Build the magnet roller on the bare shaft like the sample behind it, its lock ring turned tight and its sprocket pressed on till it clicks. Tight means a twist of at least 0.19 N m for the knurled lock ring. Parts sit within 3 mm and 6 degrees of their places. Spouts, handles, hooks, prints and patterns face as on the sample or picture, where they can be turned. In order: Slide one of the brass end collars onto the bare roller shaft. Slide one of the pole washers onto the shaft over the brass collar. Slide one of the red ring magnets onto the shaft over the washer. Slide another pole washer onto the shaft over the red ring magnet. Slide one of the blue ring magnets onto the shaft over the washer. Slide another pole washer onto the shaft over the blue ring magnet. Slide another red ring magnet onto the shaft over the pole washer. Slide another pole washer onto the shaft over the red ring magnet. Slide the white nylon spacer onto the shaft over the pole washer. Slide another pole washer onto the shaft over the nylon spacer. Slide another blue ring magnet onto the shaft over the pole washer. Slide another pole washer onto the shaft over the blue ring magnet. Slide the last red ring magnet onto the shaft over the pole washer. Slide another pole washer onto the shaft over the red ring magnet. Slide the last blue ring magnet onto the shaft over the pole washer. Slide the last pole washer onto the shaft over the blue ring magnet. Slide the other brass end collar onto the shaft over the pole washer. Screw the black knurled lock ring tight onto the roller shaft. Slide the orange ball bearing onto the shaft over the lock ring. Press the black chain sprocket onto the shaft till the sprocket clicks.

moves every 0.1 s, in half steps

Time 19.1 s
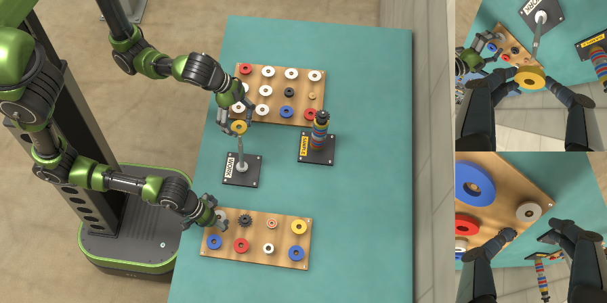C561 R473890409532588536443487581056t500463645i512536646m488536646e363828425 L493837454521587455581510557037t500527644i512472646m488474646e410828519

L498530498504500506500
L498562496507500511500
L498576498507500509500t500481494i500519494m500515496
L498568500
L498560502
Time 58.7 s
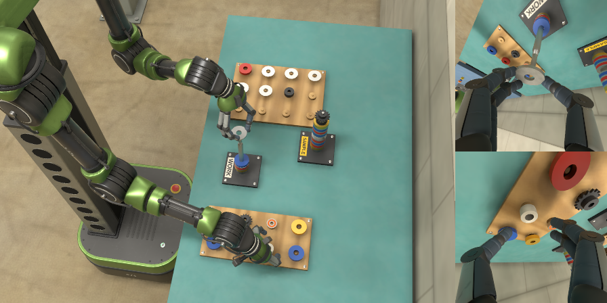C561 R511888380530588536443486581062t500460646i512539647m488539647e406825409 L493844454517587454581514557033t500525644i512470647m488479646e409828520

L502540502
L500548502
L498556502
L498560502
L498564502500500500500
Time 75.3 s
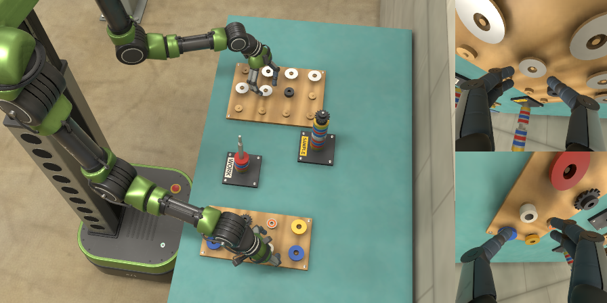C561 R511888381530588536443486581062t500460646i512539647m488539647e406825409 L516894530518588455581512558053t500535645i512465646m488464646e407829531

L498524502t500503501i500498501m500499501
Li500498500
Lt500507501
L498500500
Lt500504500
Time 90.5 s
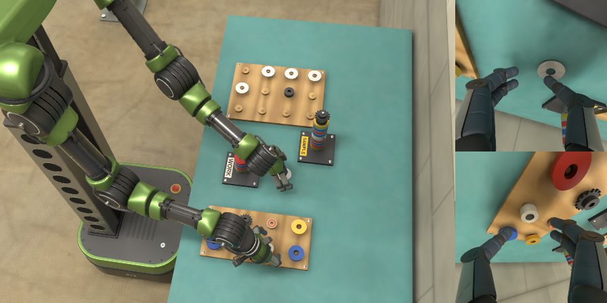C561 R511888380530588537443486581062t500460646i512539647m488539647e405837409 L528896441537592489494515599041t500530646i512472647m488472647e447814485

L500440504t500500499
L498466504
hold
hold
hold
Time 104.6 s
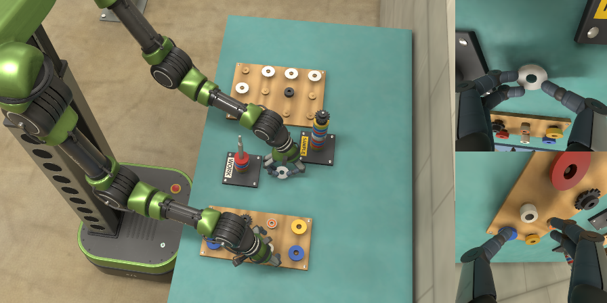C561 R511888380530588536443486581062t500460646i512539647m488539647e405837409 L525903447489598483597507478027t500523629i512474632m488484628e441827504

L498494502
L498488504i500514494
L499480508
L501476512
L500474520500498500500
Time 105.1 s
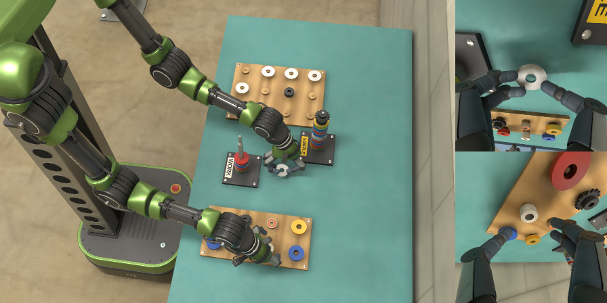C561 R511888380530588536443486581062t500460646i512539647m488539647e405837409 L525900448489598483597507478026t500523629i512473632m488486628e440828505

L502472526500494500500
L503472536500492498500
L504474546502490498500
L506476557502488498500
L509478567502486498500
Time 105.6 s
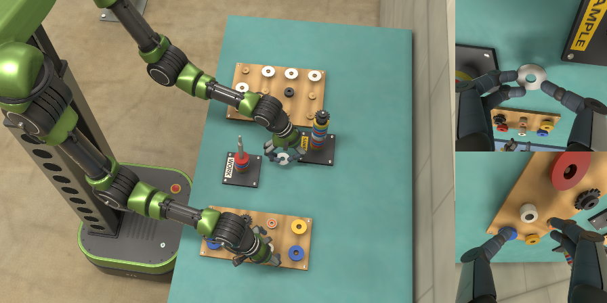C561 R511888380530588537443486581062t500460646i512539647m488539647e405837409 L526895457492598483599506485026t500523629i512473632m488486628e437830509

L510480583502482498500
L512482597504478498500
L514486609504476498500
L515488618504476498500
L513494615504476498500
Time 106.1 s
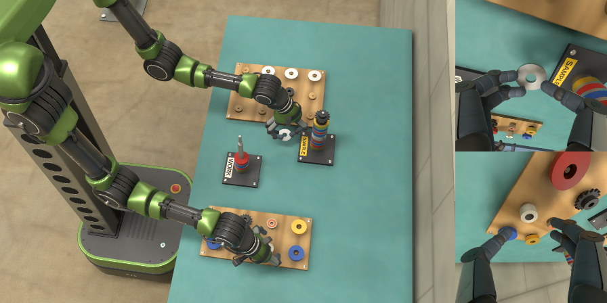C561 R511888381530588537443486581062t500460646i512539647m488539647e405837409 L529891479496599484600505501026t500523629i512473632m488486628e433833516

L514498607504478498500
L511504593504480498500
L510506579504482498500
L507508567504486498500
L506510557502488498500
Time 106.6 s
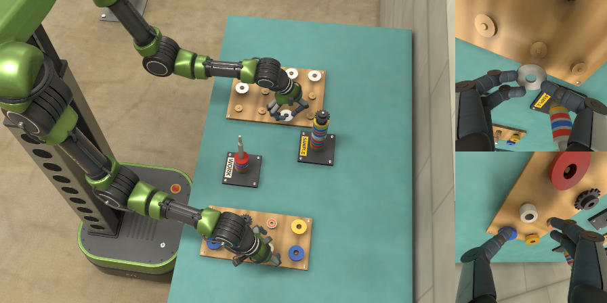C561 R511888381530588536443486581062t500460646i512539647m488539647e405837409 L532893498499599486599504515026t500523629i512473632m488486628e431835522

L504512546502490500500
L503514538502490500500t500491496i500515493
L502516528
L501518518502494498500
L499518510
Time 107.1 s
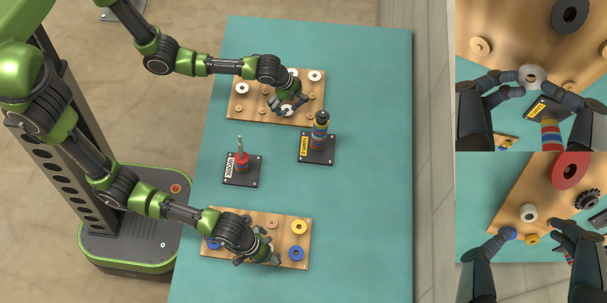C561 R511888381530588536443486581062t500460646i512539647m488539647e405837409 L533897505500599487598503521026t500523629i512473632m488486628e431835523

L498518504t500494498i500513494m500498501
L498516500t500497500i500511495m500496502
L498512500t500497499
L500508500t500496498i500510496
Lt500494497i500508496m500499500
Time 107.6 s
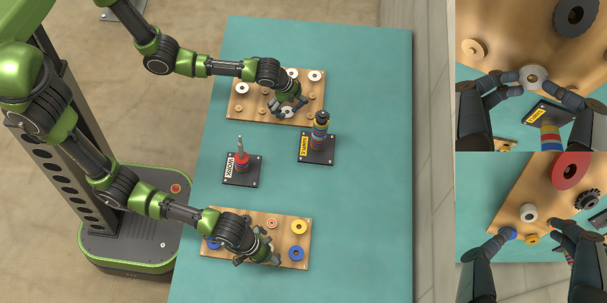C561 R511888381530588536443486581062t500460646i512539647m488539647e405837409 L533900505500599488598503522029t500525631i512475631m488482630e431835523

hold
hold
hold
hold
L498500500
hold
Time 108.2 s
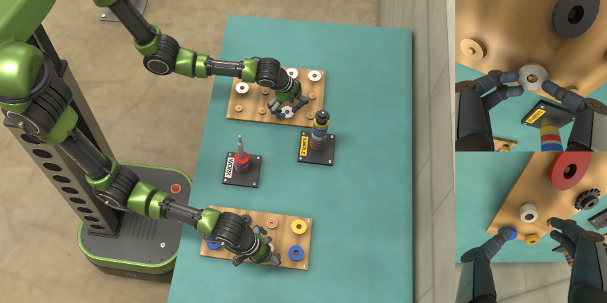C561 R511888381530588536443486581062t500460646i512539647m488539647e405837409 L533900505500599488598503522029t500524630i512475631m488482629e431835523

hold
L498498500t500496498i500506498
Lt500499499i500502499
L498496500t500501500i500499500m500499500
L498494500t500502500i500498500m500498500
L498482500t500504500i500496500m500496500
L498470500t500509500i500491504m500488501
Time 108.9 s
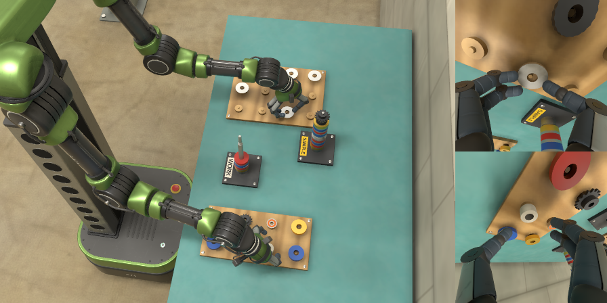C561 R511888381530588536443486581062t500460646i512539647m488539647e405837409 L533899505500599488598503522032t500526630i512473631m488480629e431835523

L498452502t500509503m500486504
L498444502t500507502i500495501
L498456502
L498476500i500500499
hold
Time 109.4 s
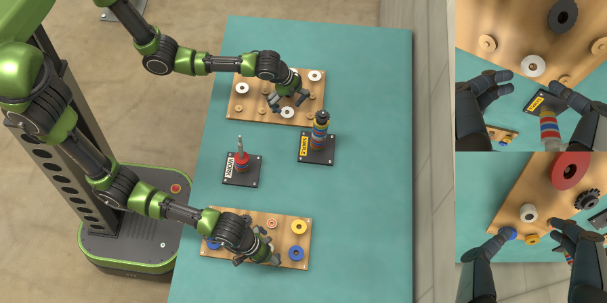C561 R511888381530588536443486581062t500460646i512539647m488539647e405837409 L533890505500599488598503522051t500535632i512466633m488467633e430835523

Lm500499500
hold
hold
Lt500505505i500495505m500495505
Lt500518512i500483512m500482512
Lt500531513i500474513m500474513
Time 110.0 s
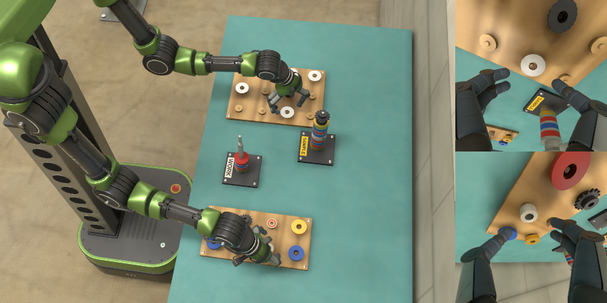C561 R511888381530588536443486581062t500460646i512539647m488539647e405837409 L533890505500599488598503522064t500541637i512460638m488460639e430835523

Lt500532509i500470509m500470509
Lt500521503
Lt500512500i500486500m500486500
hold
hold
hold
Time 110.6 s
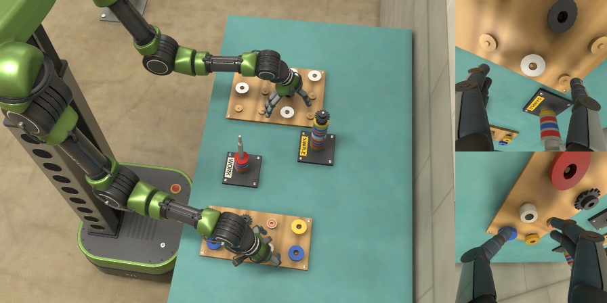C561 R511888381530588536443486581062t500460646i512539647m488539647e405837409 L533890505500599488598503522126t500576646i512426647m488426647e430835523

R498500500 L498500502
Re502484498 Le504484500
Re504472498 Le504472500
Re504460498 L498500500e504460500
Re504458498 Le506456498
Re504456498 L498500500e506456498
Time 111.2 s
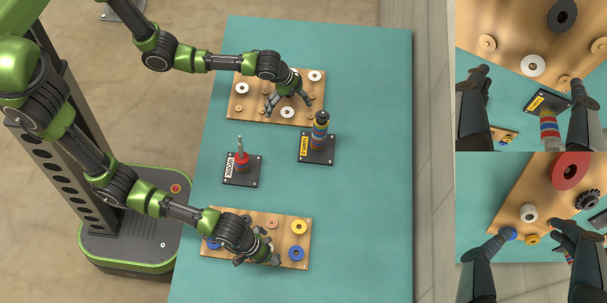C561 R511888380530588537443486581062t500460646i512539647m488539647e405831409 L533890505500599488598503522126t500576646i512426647m488426647e431830523

R498498502e506460498 L498498500e506460498
Re506470498 L498498502e506468500
L498498502e504480500
hold
hold
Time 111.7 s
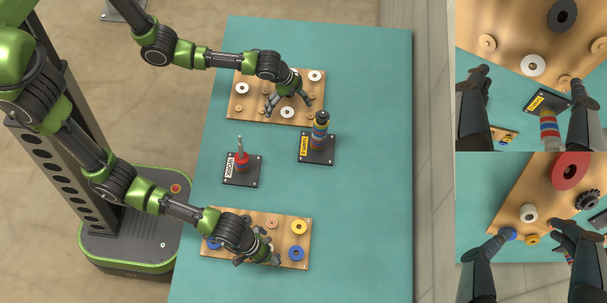C561 R511888381530588537443486581062t500460646i512539647m488539647e406825409 L533890505500599487598503522126t500576646i512426647m488426647e431824523

hold
L498498502494494500500t500494500i500505500m500505500
L498496504488488499500t500487500i500512500m500512500
L498496506486484499500
L498496506484484497500t500490499i500511499m500510499
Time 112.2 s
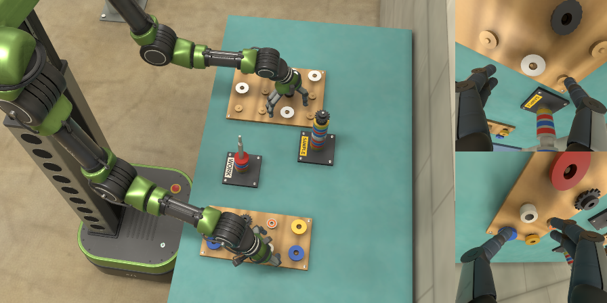C561 R511888381530588536443486581062t500460646i512539647m488539647e406825409 L533890505502598481596504528109t500564646i512438647m488437647e430824524

L498498504484484497500t500490499i500511499m500511499
L500498504484482497500t500489500i500511500m500511500
L500498504484482497500t500489500i500512500m500512500
L498498504484482497500t500488500i500513500m500513500
L498498504484484497500t500489500i500512500m500512500
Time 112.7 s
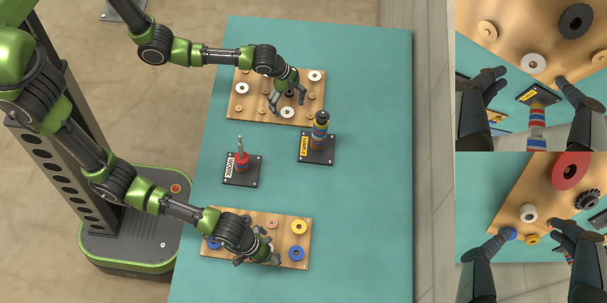C561 R511888381530588536443486581062t500460646i512539647m488539647e406825409 L533890506507595470592506540076t500548646i512455646m488455646e428825525

L498498506484484497500t500489500i500511500m500512500
L498498506484482497500t500495500i500505500m500505500
L498498506484482499500t500495500i500504500m500505500
L498498504484482499500m500502500
L498498504484482497500t500492499i500506500m500506500
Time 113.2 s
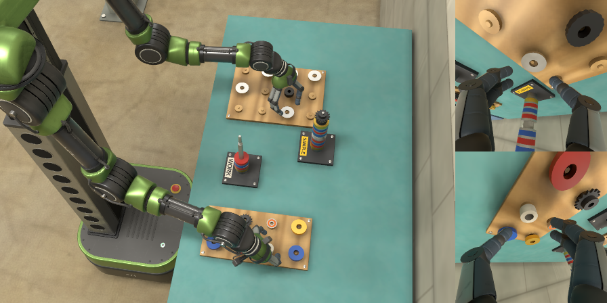C561 R511888381530588536443486581062t500460646i512539647m488539647e406825409 L533890506512591461586509550059t500539646i512463646m488463647e425826527

L498498504486482497500t500497500i500502500m500502500
L498498504486484497500t500499500m500501500
L498498504490490499500t500502500i500499500m500498500
L498498502i500499500
L498498500498498500500m500499500
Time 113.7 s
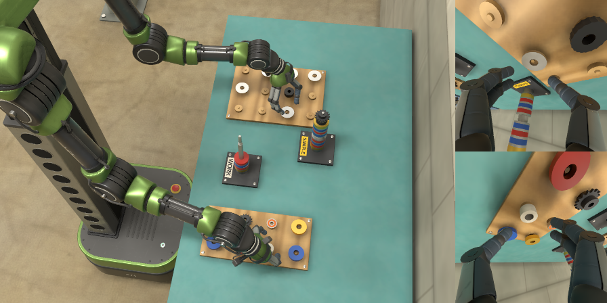C561 R511888381530588536443486581062t500460646i512539647m488539647e406825409 L533890507518587455581513557055t500537645i512465646m488464647e423826527

hold
hold
L498522500
L500542500
L500550500
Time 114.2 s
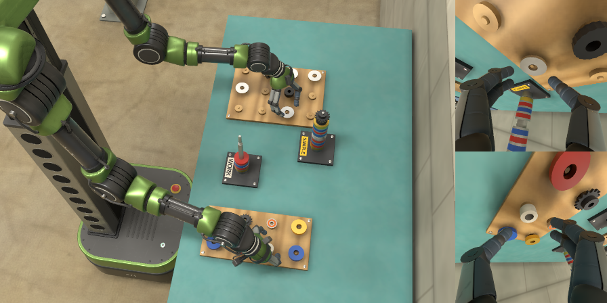C561 R511888381530588536443486581062t500460646i512539647m488539647e406825409 L533894507518587455581513557056t500537645i512465646m488464647e424826527

L500542500
L498526500
hold
hold
L498500502
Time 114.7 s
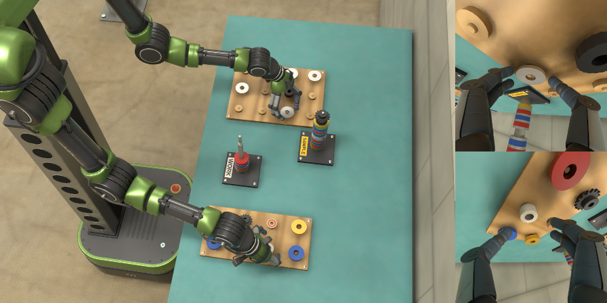C561 R511888381530588536443486581062t500460646i512539647m488539647e406825409 L534898506518587455581512557056t500537645i512465646m488464647e425826527

L498500502
Lt500496500i500504500m500504500
Lt500488500i500512500m500512500
Lm500512500
Lt500498500i500502500m500502500
Lt500493498i500506498m500503499
Lt500485495i500513496m500508497
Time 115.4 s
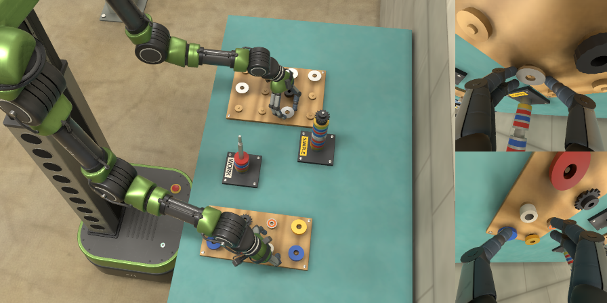C561 R511888381530588536443486581062t500460646i512539647m488539647e406825409 L534899507518587455581513557042t500530645i512470647m488473647e425826527

L498496500t500480493i500517495m500513496
L498484500t500481493i500518495m500512496
L498470498t500479493i500523494m500515496
L496450496
L491434491
